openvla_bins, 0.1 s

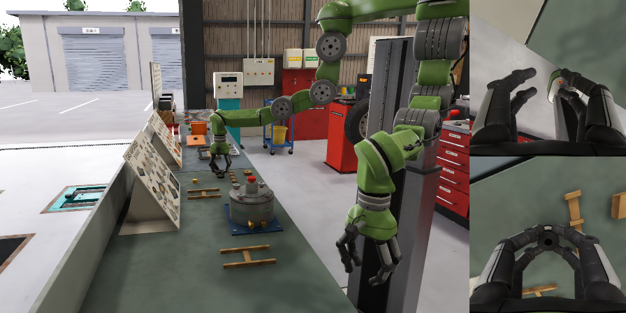R -68 72 1525, 1 96 28, 99 2 -11, 10, tips 19 -12 146, 18 14 146, -18 15 146, -18 -13 146. L 278 240 671, 2 96 28, -65 -20 74, 37, tips 19 27 146, 18 -26 147, -18 -26 147, -18 27 146. Base. Camera 519, -1 -96 -28

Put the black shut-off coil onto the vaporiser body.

130 123 124 128 128 128 0 128 128 128 128 128 128 128 127 128 128 129 128 128 128 128 128 128 128 76 128 128 128 128 128 128 128 128 128 128 128 128 128 128 128
